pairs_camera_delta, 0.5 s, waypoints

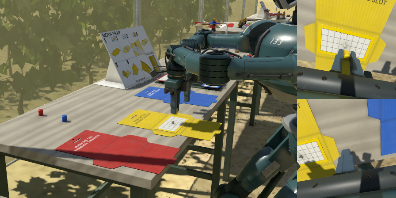R 156 -3 1486, -1 95 31, 42 -28 87, 0. L 97 38 1356, -2 95 31, 41 -28 87, 17. Base. Camera 503, 2 -95 -30

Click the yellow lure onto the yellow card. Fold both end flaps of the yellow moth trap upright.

L: position x=-8 y=+27 z=+6 grip=-17 | base forward=+0 left=+0 turn_left=+0.0
